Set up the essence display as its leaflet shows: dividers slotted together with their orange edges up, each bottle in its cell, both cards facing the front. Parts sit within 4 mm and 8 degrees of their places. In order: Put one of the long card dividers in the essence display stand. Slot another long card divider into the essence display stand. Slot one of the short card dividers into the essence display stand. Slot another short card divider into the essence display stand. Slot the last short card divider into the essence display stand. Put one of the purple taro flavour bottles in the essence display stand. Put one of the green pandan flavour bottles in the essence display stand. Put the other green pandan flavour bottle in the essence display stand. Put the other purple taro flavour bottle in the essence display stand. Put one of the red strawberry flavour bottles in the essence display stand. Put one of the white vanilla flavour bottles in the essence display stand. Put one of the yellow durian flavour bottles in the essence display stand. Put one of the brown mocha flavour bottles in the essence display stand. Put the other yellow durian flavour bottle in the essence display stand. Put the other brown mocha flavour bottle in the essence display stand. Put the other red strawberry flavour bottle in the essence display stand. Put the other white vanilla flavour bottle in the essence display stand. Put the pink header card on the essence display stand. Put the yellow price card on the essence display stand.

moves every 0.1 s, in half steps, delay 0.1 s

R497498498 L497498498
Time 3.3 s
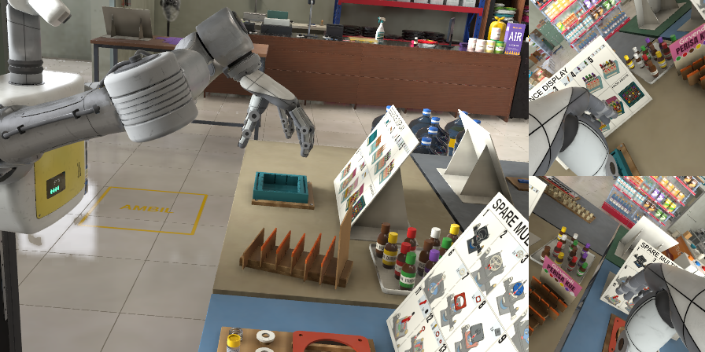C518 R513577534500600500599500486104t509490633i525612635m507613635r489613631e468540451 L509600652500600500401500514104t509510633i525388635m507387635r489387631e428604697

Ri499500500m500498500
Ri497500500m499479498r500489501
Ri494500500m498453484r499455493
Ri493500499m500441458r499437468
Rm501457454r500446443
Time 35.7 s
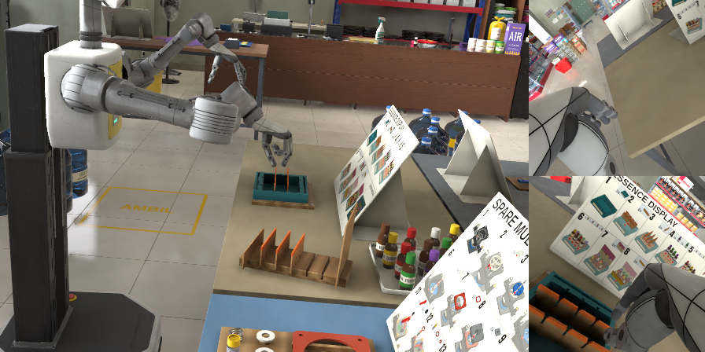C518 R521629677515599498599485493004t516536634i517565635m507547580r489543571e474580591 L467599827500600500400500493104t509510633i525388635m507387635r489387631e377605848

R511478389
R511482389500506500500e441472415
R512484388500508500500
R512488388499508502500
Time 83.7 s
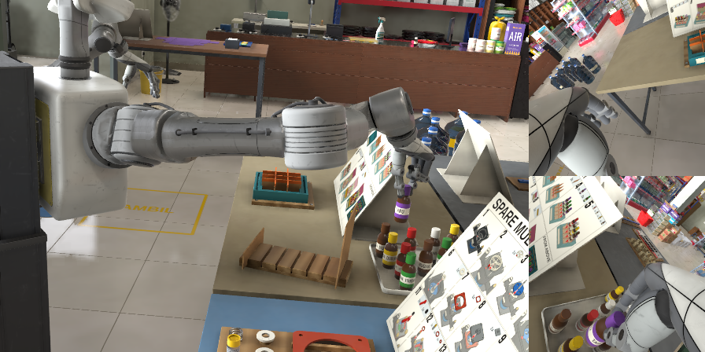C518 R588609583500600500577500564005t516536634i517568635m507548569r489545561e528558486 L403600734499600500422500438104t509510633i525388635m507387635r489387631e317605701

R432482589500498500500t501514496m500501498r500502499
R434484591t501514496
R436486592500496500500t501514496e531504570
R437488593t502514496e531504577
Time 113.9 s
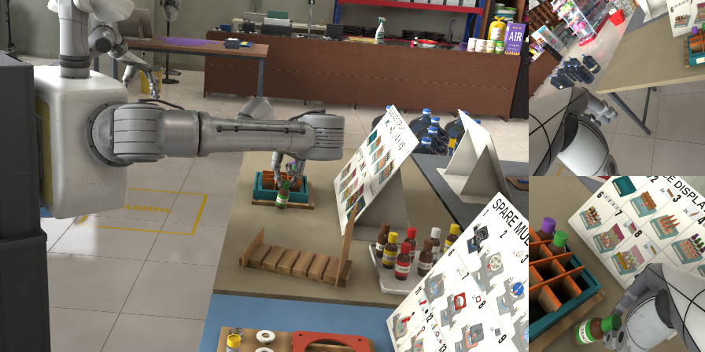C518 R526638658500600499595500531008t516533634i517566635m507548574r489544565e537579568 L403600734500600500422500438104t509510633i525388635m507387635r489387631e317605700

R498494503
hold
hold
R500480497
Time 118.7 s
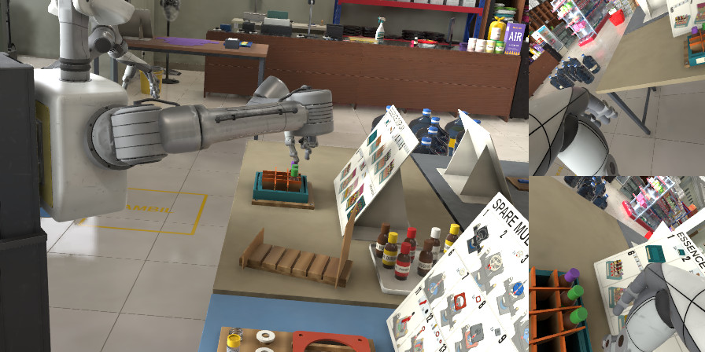C518 R538623676518598492572493569017t515527634i516574636m507547580r489543571e534568575 L403600734500600500422500438104t509510633i525388635m507387635r489387631e318605701

R545462401502502504500e536476403
R547470398501502506500
R550474398
R553476400499502504500
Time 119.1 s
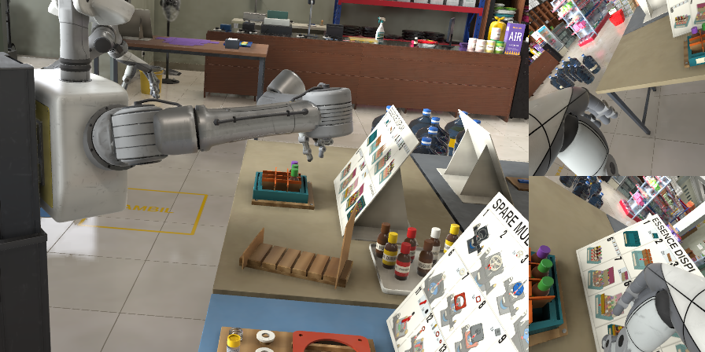C518 R547616656515599493573494569017t515527634i516574636m507547580r489543571e540564554 L403600734500600500422500438104t509510633i525388635m507387635r489387631e317605701

R556480400501502506500e513488401
R557482401501502506500e507484399
R560486400502502504500e501488400
R562486404502502504500
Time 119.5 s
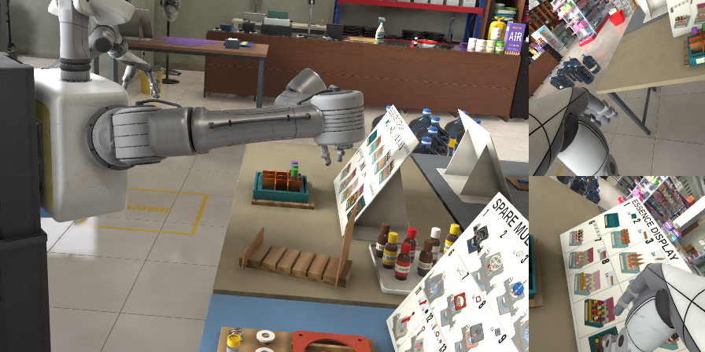C518 R558612636512599494574495568017t515527634i516574636m507547580r489543571e542561532 L403600734500600500422500438104t509510633i525388635m507387635r489387631e317605701

R564488406501502506500
R566490407501504506500
R567492408502504504500
R569494409502502504500e481490424
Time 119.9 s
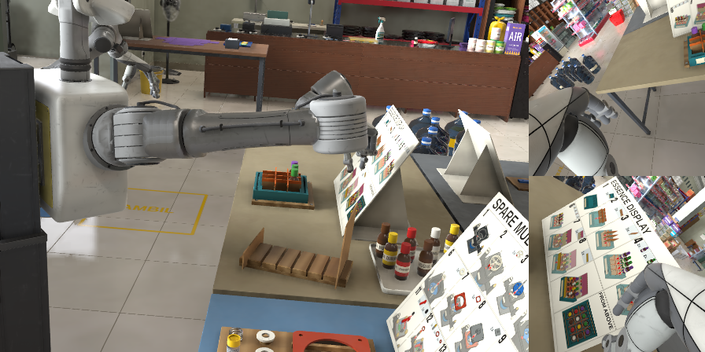C518 R571611618509599495575497566017t515527634i516574636m507547580r489543571e539560513 L403600734500600500422500438104t509510633i525388635m507387635r489387631e317605701

R572494411502502504500e479488430
R572498411502502504500
R574500413502502504500
R577502415502502504500 L500498497
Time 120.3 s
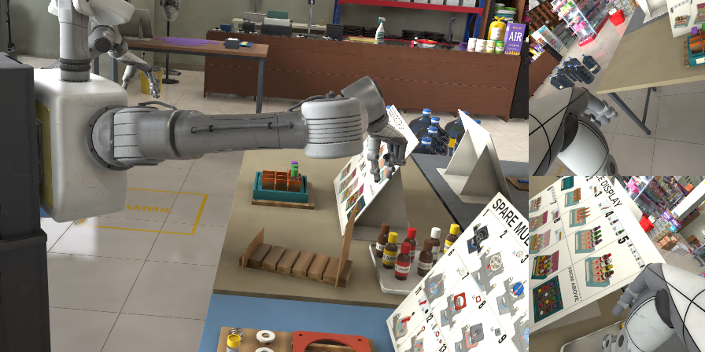C518 R586610600506600497576498565017t515527634i516574636m507547580r489543571e535558500 L403600734500600500422500438104t509510633i525388635m507387635r489387631e317605701

R579502419502502504500
R579506419503502502500
R579508422503502502500e493500482
R581512423502504501500e498500493
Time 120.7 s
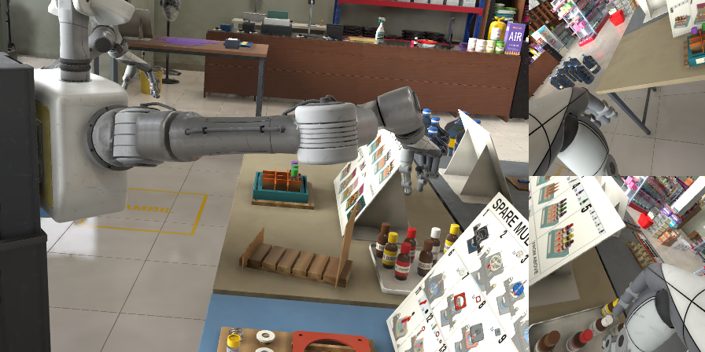C518 R602612583503600498576499564017t515527634i516574636m507547580r489543571e532559493 L403599734500600500422500438104t509510633i525388635m507387635r489387631e317605701

R583516427502502501500
R583522430500502503500
R582530436500502503500
R578540443502502501500
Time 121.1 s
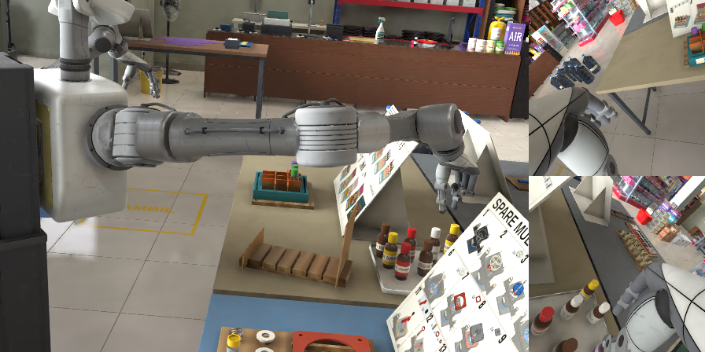C518 R619617569500600499577500563017t515527634i516574636m507547580r489543571e533561495 L403599734500600500422500438104t509510633i525388635m507387635r489387631e317605701

R559550456
R533558475
R511556491
R502548497
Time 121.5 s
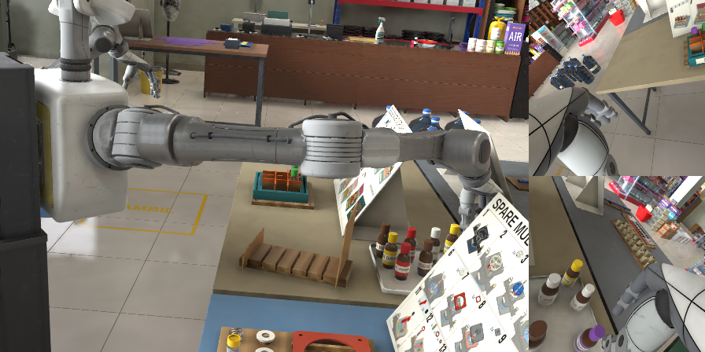C518 R628628563500600500578500563017t515527634i516574636m507547580r489543571e536567498 L403599734500600500422500438104t509510633i525388635m507387635r489387631e317605701

R498532499
R498514499
hold
R497498500
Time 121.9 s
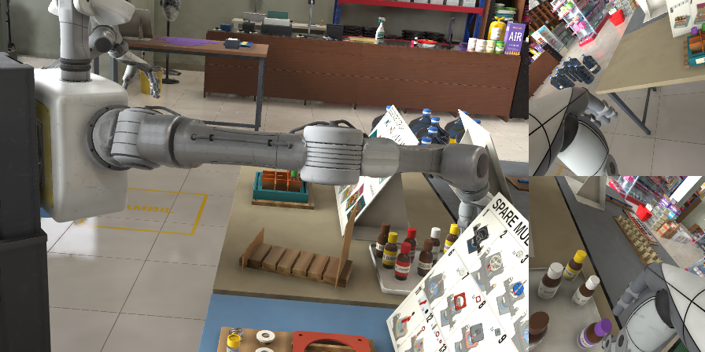C518 R628632563500600500578500563017t515527634i516574636m507547580r489543571e536569498 L403599734500600500422500438104t509510633i525388635m507387635r489387631e317605701

R497498500
R499510502
R499528504502500501500i500499500e507508515
R499540504t500503500i500495500
R500538503t501504500i500494500
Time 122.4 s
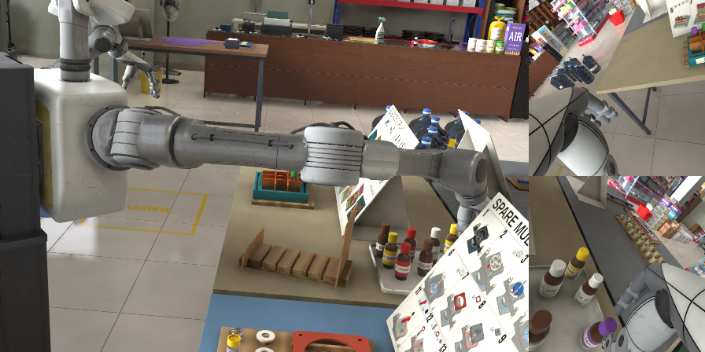C518 R628637564500600500578500563016t515528634i516573636m507547580r489543571e537570500 L403599734500600500422500438104t509510633i525388635m507387635r489387631e317605701

R498528499i500494499
R498512499t501504500i501494499
Ri501494500
Rt501503500i500501500
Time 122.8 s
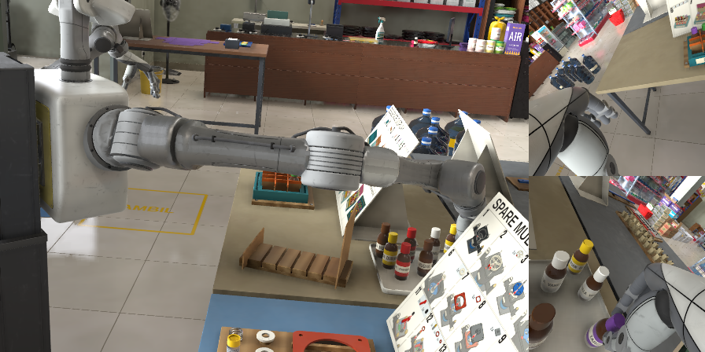C518 R629641564500600500578500563009t515532634i517567636m507547580r489543571e537572500 L403599734500600500422500438104t509510633i525388635m507387635r489387631e317605701

R498486499t500503499i500497499
R498468499t501508498i501492497m500500497r500500498
R498442499t501512496i502486495r500500497
R497424500t501512497m500500496r500500497
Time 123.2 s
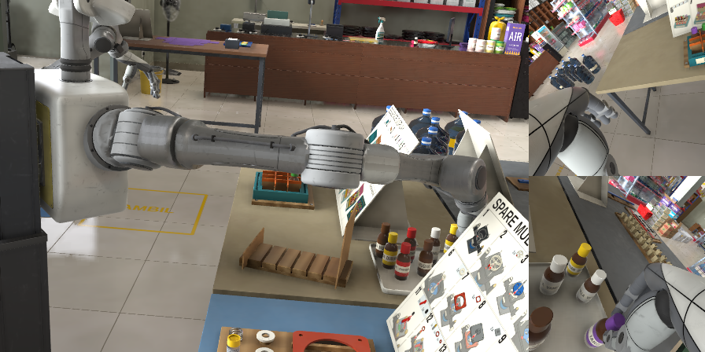C518 R629636564500600500578500563007t516533634i517566635m507548578r489544569e537570499 L403599734499600500422500438104t509510633i525388635m507387635r489387631e317605701

R486416505t501513496i502487496m500500497r500500497
R469420515t501513496m500500497r500500497
R446430530t501514496m500500497r500500497
R425440545t501513497m500500497r500500497e485464479
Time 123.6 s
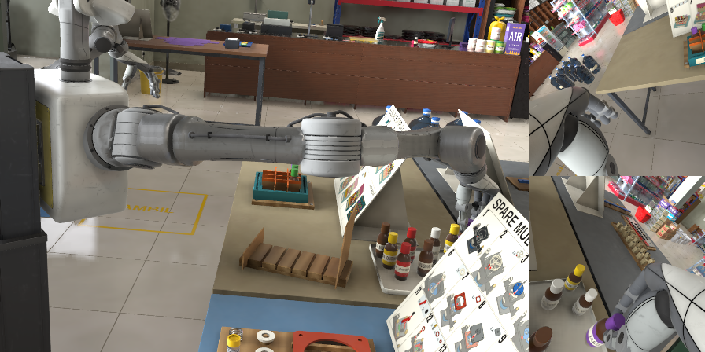C518 R623620567500600500578500563007t516534634i517565635m507548574r489544566e534564496 L403599734499600500422500438104t509510633i525388635m507387635r489387631e317605701

R413452555499498502500t501513497m500500497r500501497e486470482
R407460563t501513497m500500497r500501497e491476491
R409468567t501513496m500500497e496484499
R409474570502498501500t501513496m500500497r500501498e501488508
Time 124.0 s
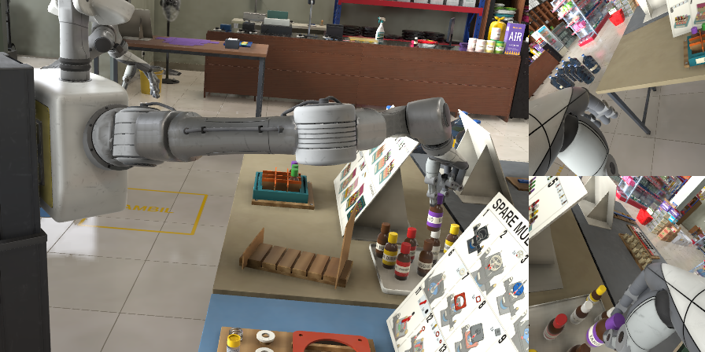C518 R605612580500600500577500563007t516534634i517565635m507548570r489545562e532558493 L403599734499600500422500438104t509510633i525388635m507387635r489387631e317605701

R413478572502496501500t501513496m500501497e505492516
R413480575t501513496r500501499e510494524
R413484578t501513496r500501499e514496535
R414486581499498502500t501512496
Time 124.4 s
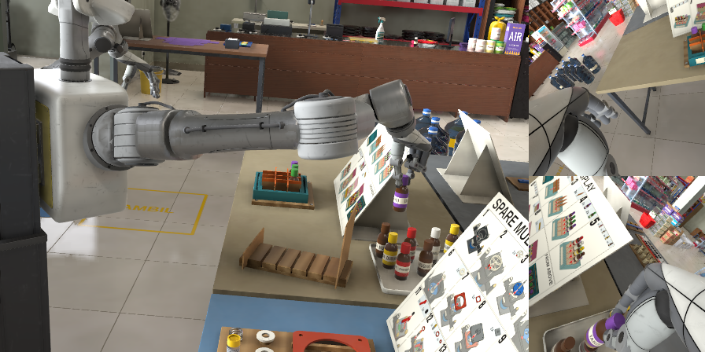C518 R588608596500600500576500564007t516534634i517566635m507549568r489546561e533556496 L403599734499600500422500438104t509510633i525388635m507387635r489387631e318605701

R418488582499496502500t501512496
R422490584t501513497
R423492585502498501500t501513497
R425494586502498501500t501513497e520498574
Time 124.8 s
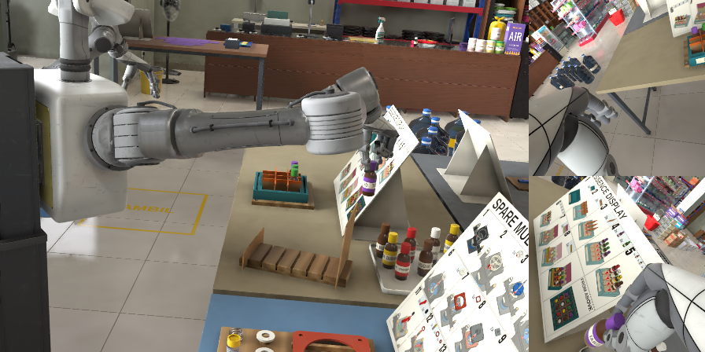C518 R572606613500600500575500566007t516534634i517566635m507549568r489546560e537557507 L403599734499600500422500438104t509510633i525388635m507387635r489387631e318605701

R425496589502496501500t501513496e518498580
R427496590t501513496e516498591
R431500591500498500500t501513496
R434502593500498500500t501512496
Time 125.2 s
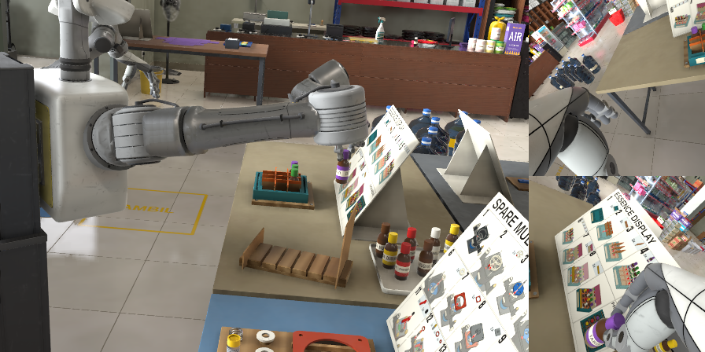C518 R558606632500600500574500567007t516534634i517566635m507549568r489546560e540556524 L403600734499600500422500438104t509510633i525388635m507387635r489387631e317605701

R436506594t501512496
R438506596501496498500t501512496
R441510595t501513497e492508606
R445514596t501513497e486506604
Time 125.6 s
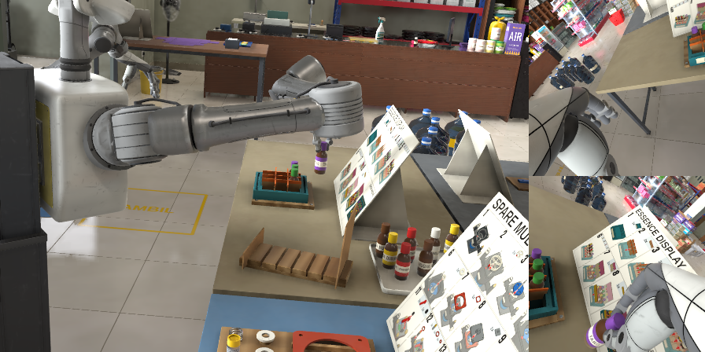C518 R545608653500600500573501568007t516534634i517566635m507549568r489546560e541558546 L403600734499600500422500438104t509510633i525388635m507387635r489387631e317605701

R449520597t501513497e481512605
R452526596502498501500t501513496e476520604
R458536588t501513496
R467544575t501513496
